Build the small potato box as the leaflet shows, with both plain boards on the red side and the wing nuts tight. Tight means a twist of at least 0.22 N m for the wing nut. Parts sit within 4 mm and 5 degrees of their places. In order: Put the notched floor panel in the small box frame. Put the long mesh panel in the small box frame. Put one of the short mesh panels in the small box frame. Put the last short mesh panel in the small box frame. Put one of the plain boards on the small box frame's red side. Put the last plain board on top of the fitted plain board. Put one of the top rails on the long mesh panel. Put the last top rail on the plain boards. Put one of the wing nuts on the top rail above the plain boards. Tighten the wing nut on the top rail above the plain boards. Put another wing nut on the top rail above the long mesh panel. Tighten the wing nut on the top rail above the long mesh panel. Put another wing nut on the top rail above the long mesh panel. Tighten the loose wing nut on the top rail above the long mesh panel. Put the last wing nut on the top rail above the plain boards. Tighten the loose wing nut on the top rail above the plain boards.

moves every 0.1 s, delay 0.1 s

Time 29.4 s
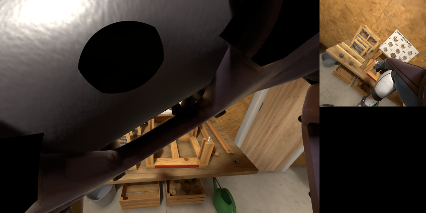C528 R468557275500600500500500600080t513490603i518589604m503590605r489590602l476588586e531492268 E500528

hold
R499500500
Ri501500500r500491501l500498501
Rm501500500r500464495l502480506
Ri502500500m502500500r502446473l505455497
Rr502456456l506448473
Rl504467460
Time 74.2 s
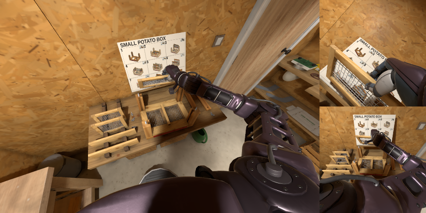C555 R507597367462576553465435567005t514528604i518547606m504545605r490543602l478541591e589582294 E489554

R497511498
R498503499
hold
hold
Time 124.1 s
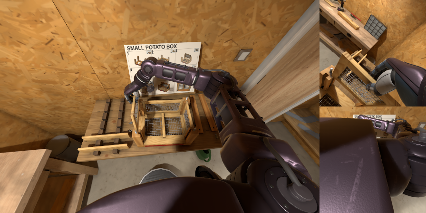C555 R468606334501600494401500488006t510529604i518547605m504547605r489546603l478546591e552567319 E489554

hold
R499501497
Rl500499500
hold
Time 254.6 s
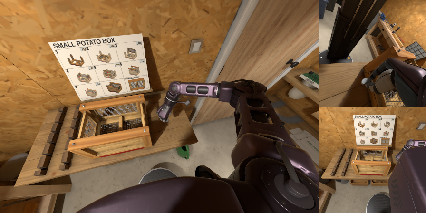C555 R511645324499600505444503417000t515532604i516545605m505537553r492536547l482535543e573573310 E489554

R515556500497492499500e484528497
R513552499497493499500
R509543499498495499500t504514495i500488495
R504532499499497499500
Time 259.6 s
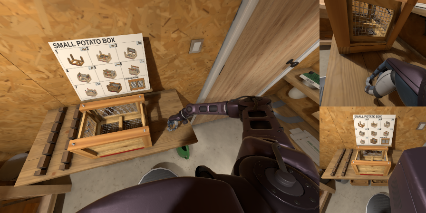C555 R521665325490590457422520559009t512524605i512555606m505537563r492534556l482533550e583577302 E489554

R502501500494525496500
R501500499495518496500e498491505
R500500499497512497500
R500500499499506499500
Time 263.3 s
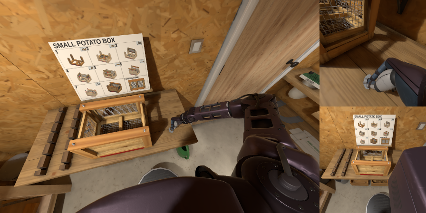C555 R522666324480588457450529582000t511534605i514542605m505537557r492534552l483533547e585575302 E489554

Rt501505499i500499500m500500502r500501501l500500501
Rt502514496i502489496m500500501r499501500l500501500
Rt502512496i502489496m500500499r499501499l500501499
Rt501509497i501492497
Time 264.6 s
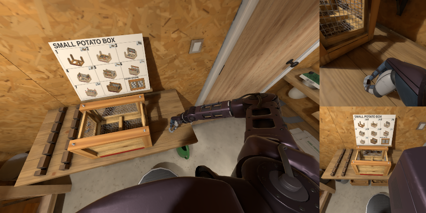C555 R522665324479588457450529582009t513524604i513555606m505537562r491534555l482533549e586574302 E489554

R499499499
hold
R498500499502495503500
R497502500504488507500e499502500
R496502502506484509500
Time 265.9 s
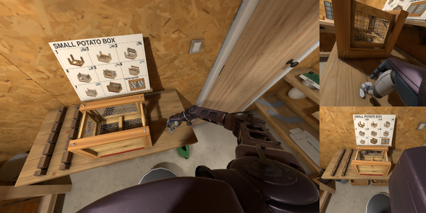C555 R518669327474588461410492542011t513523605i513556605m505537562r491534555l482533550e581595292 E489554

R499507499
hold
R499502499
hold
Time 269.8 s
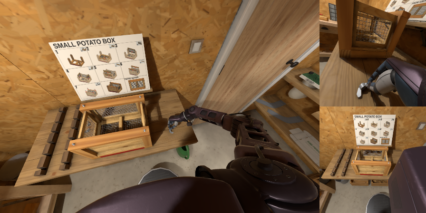C555 R518669327474588461409491541000t513533603i515542604m505538553r492535548l482534543e582595292 E489554

Rt500501501
Rt500503500
Rt500504500
Rt500504499i500496499r500500499
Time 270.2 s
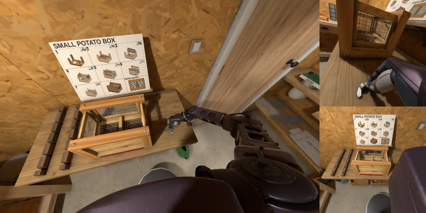C555 R518669326474588461409491541000t512533604i514543605m505537562r492534556l482533550e581595292 E489554

Rt501508497i501491497m500500497r500500498l501500498
Rt501511496i502488495r500500497
hold
R499498500500501499500m500500498r500500498l500500499
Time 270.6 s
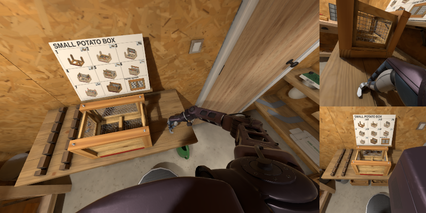C555 R518669326474588461409491541000t512534604i514542605m505537560r492534553l482533548e581595292 E489554

R499492500498505498500t502505498i501495498m500500499r500500499
R500488499496512496500t501496500i499505500m500500502r500500502l500500501
R500491499494521492500t501490500i498512500m500500503r500500502
R500497499491528488500t500490500i498512500m500500503
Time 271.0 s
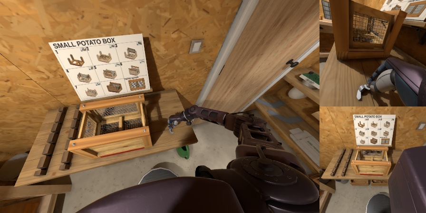C555 R518666326473588461415498553000t512533604i514544605m505537560r492534553l482533548e586590292 E489554

R500499499491526490500r500500502l500500501
R499499499494521492500e500476516
R499499499494518493500
R499499499494516494500
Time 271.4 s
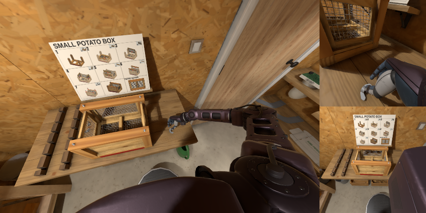C555 R518666326471587461443517580009t512524604i513555605m506537562r492534556l482533550e587580298 E489554

R499500497492521492500e504507492
R500500498490530488500
R502500501490536486500
R501499501490536486500
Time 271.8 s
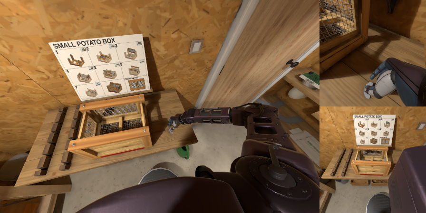C555 R519666326469587461482535592009t512524604i513555605m506537562r492534556l482533550e587585294 E489554

R500500500489536485500
R500500500489536485500
R500501500489533486500e482508510
R499500499490529488500
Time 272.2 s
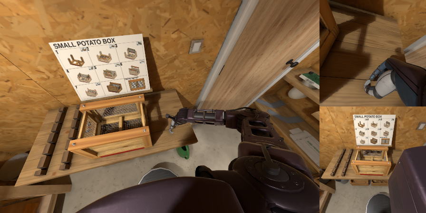C555 R519666326467587464538547580009t512524604i513555605m506537562r492534556l482533550e581589296 E489554

R499503498492522491500
R499507498495515494500e487504507
R499510498497508496500e490501507
R499511499e493500505
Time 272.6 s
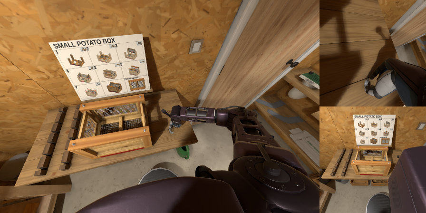C555 R519668326466587465560549564009t512524604i513555605m506537562r492534556l482533550e576591299 E489554

R498508499e496500502
R499503499
hold
hold
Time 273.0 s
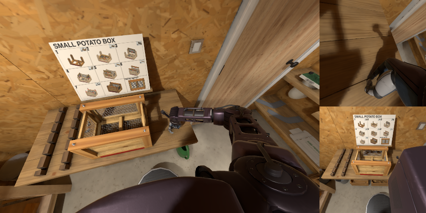C555 R519671326467587465561549563009t512524604i513555605m506537562r492534556l482533550e575591300 E489554

hold
hold
hold
R499500500
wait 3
R499501499501501500500
R499502498
hold
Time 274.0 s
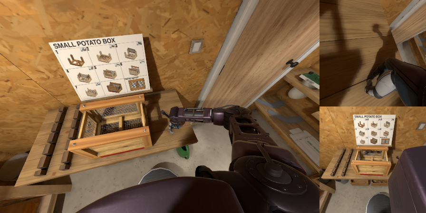C555 R519671326466588466561548563009t512524604i513554605m506537562r492534556l482533550e575592300 E489554

hold
Ri500502501
Ri500503501
Rt500504501i500498501
Rt500504500i500497500
Rt500505500i500496500
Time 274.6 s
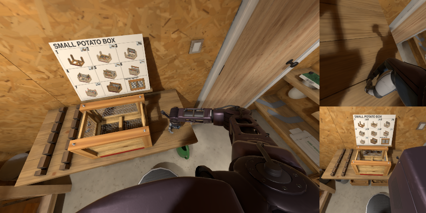C555 R519672326466588466561548563005t512527605i513551605m506537562r492534556l482533550e575592300 E489554

Rt500506500i500495500
Rt500501500i500497500
R499500499t501504499i501497499r500500499
Rt501509497i501493497m500500498r500500498l500500499
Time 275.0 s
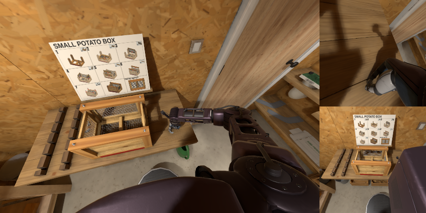C555 R519672326466588465561548563003t513527605i513549605m506537562r492534555l482533550e575592300 E489554

Rt501513495i502490496m500500497r500500497l500500498
hold
R499498500t500507498m500500497r500500498l501500498
R499496500r500500498l501501498
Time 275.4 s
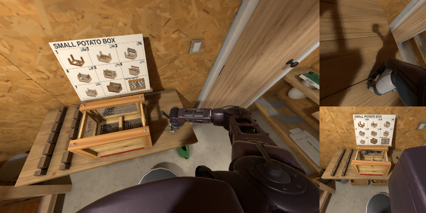C555 R519671326466588465561548563000t513533603i514545604m506537559r492534553l482533547e575592300 E489554

R499495499m500500497r500500498
R499493499t501507498i501493498r500500498l500500498
R499492499
R500492500t502508497m500500498r500500498l500500498
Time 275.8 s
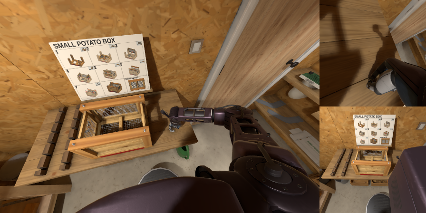C555 R519669326467588465561548563000t512533604i514545604m506537556r492534550l482534545e575591300 E489554

R499495500t502509497i501492497m500500498r500500498
Rm500500498l500501498
Ri501491497m500500498r499501498
hold
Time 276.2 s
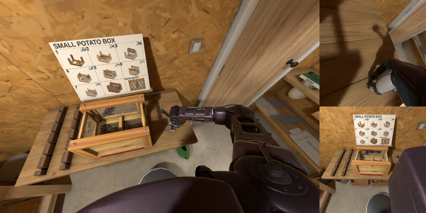C555 R519668326466588465561548563000t513533604i514544604m506537554r492534548l482535543e576590300 E489554

R499499499501499500500
R499499499503493499500t502510496m500501499r500501499
R499498499505485497500
R497497499509477495500
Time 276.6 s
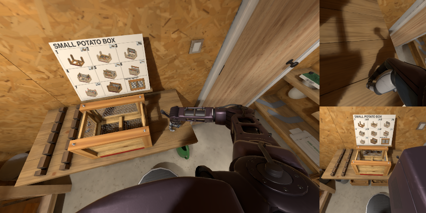C555 R519667326472590466554544571000t513533604i514544605m506538553r492535547l482535543e576590300 E489554

R497496498512470494500e501495503
R497497498513467494500e502493503
R497498498513466493500
R497501497513465493500
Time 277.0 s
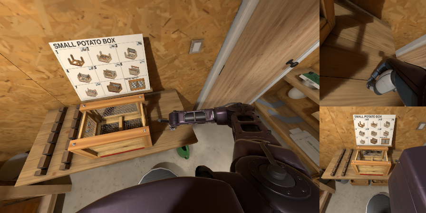C555 R519667326499598478510522597000t513533604i514544605m506538553r492535547l482535543e576588301 E489554

R498503497513465493500
R498503497512467494500
R498503497512468494500e505497499
R498503497511472495500
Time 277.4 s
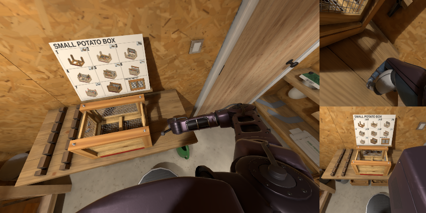C555 R519668326513599497468507594000t513533603i514544605m506538553r492535547l482535543e578587301 E489554

R499503498509477495500
R499502498506484497500
R499501499504489498500
R500501499502495499500
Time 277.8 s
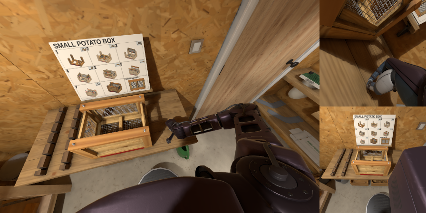C555 R518669326517598512443500582000t513533603i514544605m506538553r492535547l482535543e580587300 E489554

hold
R499500499500500500500
Rt502509498i502490496r500501500
hold
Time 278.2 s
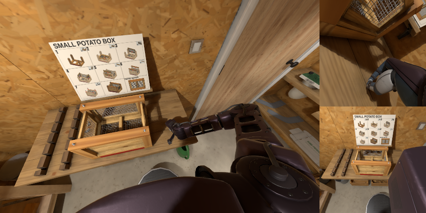C555 R519669326518598513442500582000t513532604i514544605m506538553r492536547l482535543e580587300 E489554

R499501500
R498503500
R498504500
R499504499e497500502
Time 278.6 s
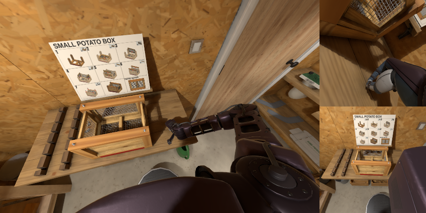C555 R518670326518598513443500582000t513532604i515544605m506538553r492536547l482535543e579587300 E489554

R500503499t502510496i501491496
R500502500
R499501499
hold
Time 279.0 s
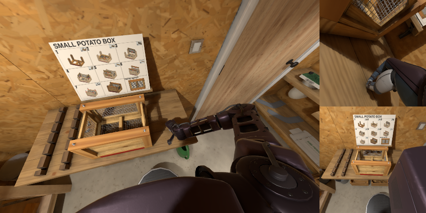C555 R519671326517598513443500582000t513533604i514544605m506538553r492536547l482535543e578587300 E489554

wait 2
Rt501505498i501495498
Rt500501500i500499500
Rt500498500i500502500
Rt500496500i499504500
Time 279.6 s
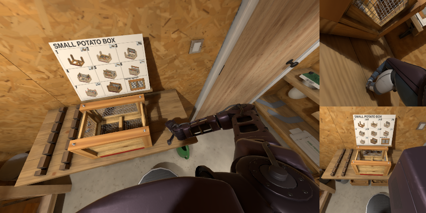C555 R518671326517598513443500582000t513531604i514545605m506538553r492536547l482535543e578588300 E489554

Rt500489500i499512500m500500502r500500501l500500501
Rt500485500i499516500m500499505r500497503l501498502
Rt499489500m500499504r500498505l500499504
Rm500499506r500499503l500499503
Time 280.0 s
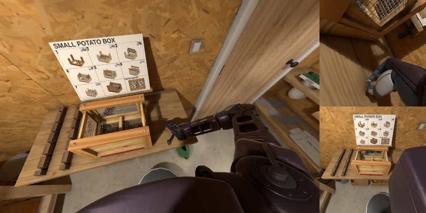C555 R518671326517598513443500582015t513520604i513558605m506537556r492534549l482534544e578588300 E489554

Rm500500505r500500502
Rr500500502l500500501
R500495500m500500502l500500501
R500485500r500500502l500500501
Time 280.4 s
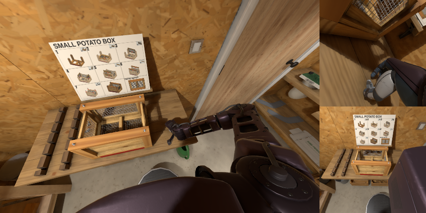C555 R518671326518598513442500582020t512516604i513562605m506537561r492534552l482533547e579587300 E489554

R504479503497499504500r500500502l500500501
R511479508493499509500l500500501
R513482509491500511500m500500501r500500502l500500501
R511486508492500511500l500500501
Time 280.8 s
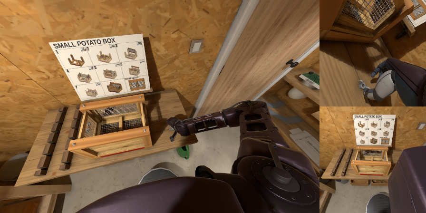C555 R522663328509599506442500581020t512516604i513562605m506537562r492534555l482533548e587579299 E489554

R506491505495500507500l501500502
R502496502
hold
hold
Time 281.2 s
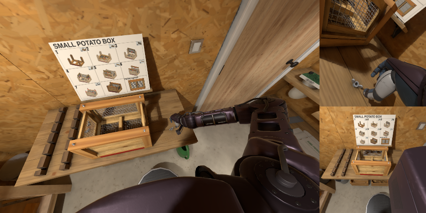C555 R524660329500600500442500581020t512516604i513562605m506537563r492534556l482533550e590576298 E489554

hold
hold
R500500500
hold
R499500499
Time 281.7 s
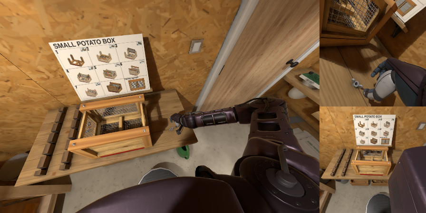C555 R524660329501600500442501581020t512516604i513562605m506537563r492534556l482533550e590576297 E489554

R499500499
hold
R499502499501500500500
R497513497504500496500
R496524495506499493500
R497525496504499495500e488517502
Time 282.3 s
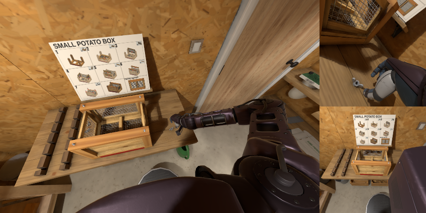C555 R523666329506600505441500581020t512516604i513562605m506537563r492534556l482533550e587581297 E489554

R499520498
R500511499
hold
hold
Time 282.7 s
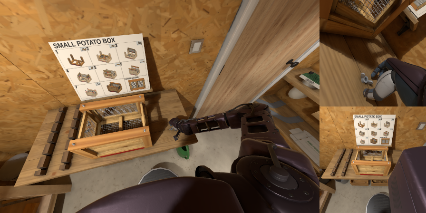C555 R524671328507600506441500581020t512516604i513562605m506537563r492534556l482533550e585584298 E489554

R499499500
Rt501505500i500497500
hold
hold
Rt500504500i500497500
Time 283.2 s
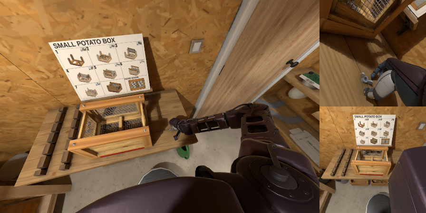C555 R524671329507600506441500581014t513521604i513559605m506537563r492534556l482533550e585584298 E489554

hold
Rt500503500i500497500
Rt500503500i500497500
Rt500503500
Rt500503500i500497500
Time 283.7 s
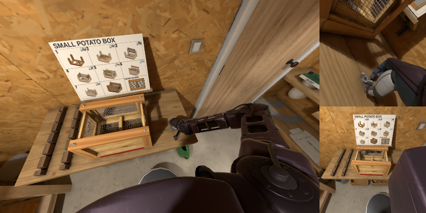C555 R524671329507600506441500581008t513525604i513555605m506537563r492534556l482533550e585584298 E489554

Rt500504500
Ri500497500
Rt500504500i500497500
Rt499504500
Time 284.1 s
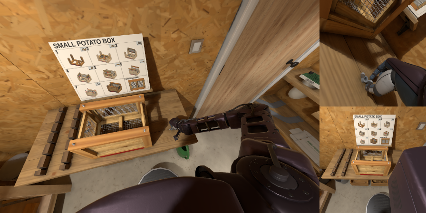C555 R524671329507600506441500581003t513529604i513553605m506537563r492534556l482533550e585584298 E489554

Ri500497500
Rt499504500i500497500
Rt500504500i500497500
Rt500504500i500497500
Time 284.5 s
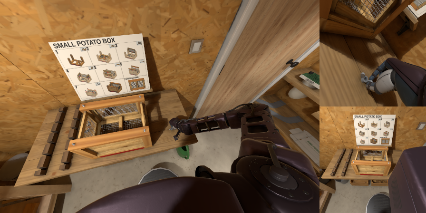C555 R524671329507600506441500581000t512533604i513549605m506537563r492534556l482533550e585584298 E489554

Rt500504500i500497500
Rt500501500i500499500
Rt501505498i501495498m500500499r500500499l500500499
Rt502510496i502491497m500500497r500500497l500500498
